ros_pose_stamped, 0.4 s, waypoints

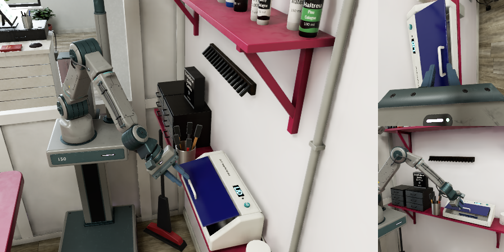R 553 411 155, 20 68 -71, 8 -73 -68, 25. Camera 1518 269 944, -85 14 -51, 16 99 1
pose: {position: {x: 0.5534, y: 0.4112, z: 0.1549}, orientation: {x: -0.924, y: -0.001, z: -0.111, w: 0.366}}
gripper: {position: 0.0253}

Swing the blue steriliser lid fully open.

pose: {position: {x: 0.5611, y: 0.4415, z: 0.1267}, orientation: {x: -0.924, y: -0.001, z: -0.112, w: 0.367}}
